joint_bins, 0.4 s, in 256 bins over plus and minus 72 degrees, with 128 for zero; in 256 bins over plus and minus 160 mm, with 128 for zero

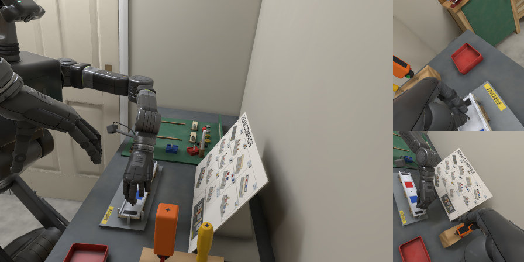R joints 110 55 -70 70 108 -93 -28, 520 -343 327, 0 0 -100, 63 78 0, 96, tips 15 -12 123, 21 106 124, 4 106 125, -13 107 122, -28 104 102. L joints 91 9 -89 70 98 -53 -17, 533 -108 71, 0 0 -100, -26 97 0, 0, tips 15 -41 125, 24 -54 126, 6 -56 126, -10 -41 62, -21 -40 56. Torso joints 268. Base. Camera 846 -651 593, -23 87 -43, 94 31 11

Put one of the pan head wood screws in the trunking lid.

128 128 128 128 128 128 128 255 128 128 128 128 128 128 128 128 128 128 128 128 128 128 128 127 130 129 129 129 129 127 0 128 128 128 128 128 128 128 128 128 128 128 128 128 128 128 128 128 128 128
